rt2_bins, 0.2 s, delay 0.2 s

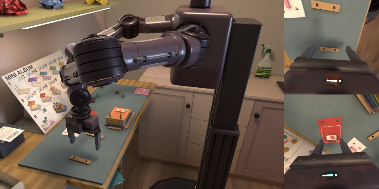R 568 33 61, 0 0 -100, -69 73 0, 54. L 419 282 70, 0 0 -100, -100 10 0, 100. Base. Camera 68 868 615, 20 -87 -46, -97 -23 2

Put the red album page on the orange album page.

0 128 128 128 128 128 128 130 130 131 127 127 129 128 23 128 128 128
